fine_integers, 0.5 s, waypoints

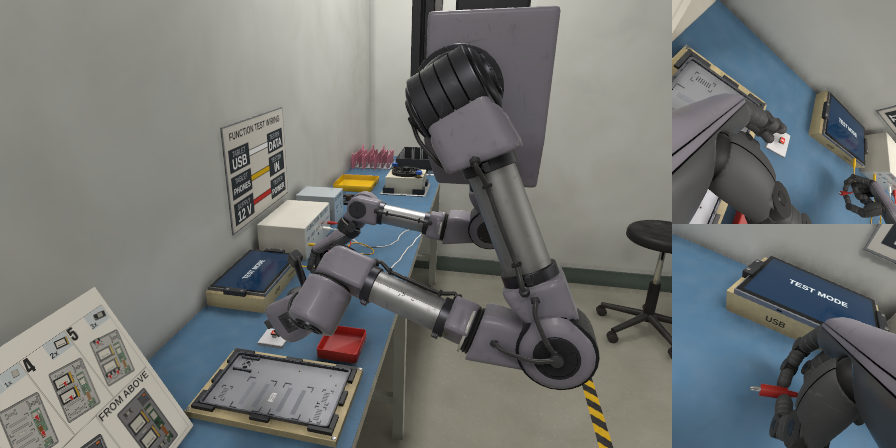R 372 -220 845, -7 28 -96, 100 -3 -8, 0, tips 15 36 108, 22 56 110, 5 45 64, -12 42 57, -28 39 52. L 311 121 985, 4 -97 -23, -81 -17 57, 96, tips 15 12 123, 26 -105 124, 5 -106 125, -16 -106 122, -40 -102 103. Base. Camera 1 882 1440, 28 -89 -35, -96 -28 -3
37244,-22026,84532,-20721,-19978,-2172,0,1534,3580,10794,2168,5606,10952,500,4458,6396,-1171,4236,5670,-2757,3940,5186,31112,12108,98529,16717,-8143,6991,9600,1506,1198,12309,2592,-10543,12444,500,-10620,12530,-1612,-10633,12168,-3973,-10204,10317,0,0,0

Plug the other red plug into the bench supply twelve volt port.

36855,-30167,85724,-23715,-16658,-2727,24,1625,3895,10666,2167,5283,10747,500,4461,6401,-1172,4232,5713,-2758,3940,5237,31099,12082,98515,16720,-8141,6992,9600,1500,1195,12309,2592,-10541,12444,500,-10617,12531,-1612,-10633,12168,-3972,-10201,10319,1,-1,0
